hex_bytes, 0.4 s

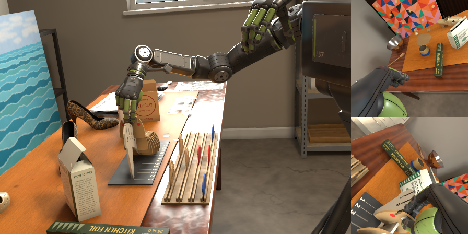R -182 416 1302, -21 98 -5, -18 -9 -98, 0, tips 15 39 124, 24 53 126, 6 55 125, -10 42 56, -22 42 51. L 193 142 901, 0 100 0, 92 0 38, 96, tips 15 12 123, 21 -106 124, 4 -106 125, -13 -107 122, -28 -104 102. Base. Camera 625, -3 31 95, 100 8 0

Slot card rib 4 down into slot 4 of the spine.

80A80183F800800800FEB7E7781831810837822801828817800800800800800800800800800800800800000800800800800800800800800800800800800800800800800800800
